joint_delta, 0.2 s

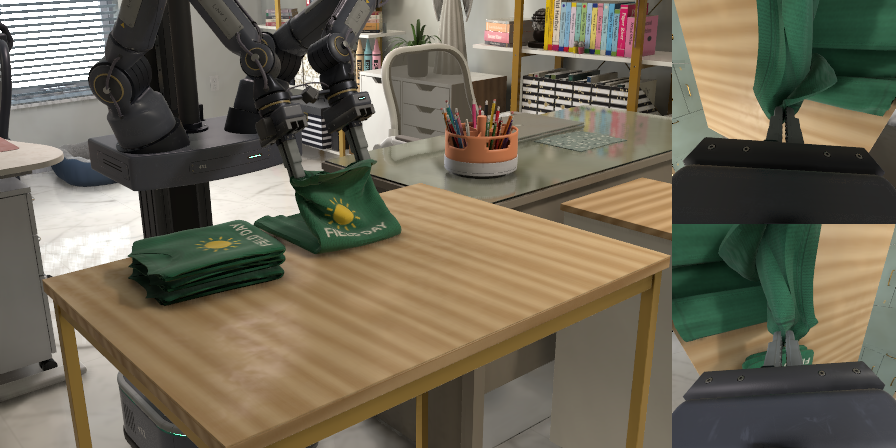R joints -37 44 -23 102 -36 20 -41, 557 -77 142, 46 1 -89, 89 1 46, 5. L joints 13 48 42 102 -88 52 -14, 561 82 145, 46 0 -89, -89 -1 -46, 4. Torso joints 542. Base. Camera 1770 -881 531, -76 56 -32, 60 80 -3

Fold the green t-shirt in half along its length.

R451517442533481442545502 L497494485536445482560496 B500500500
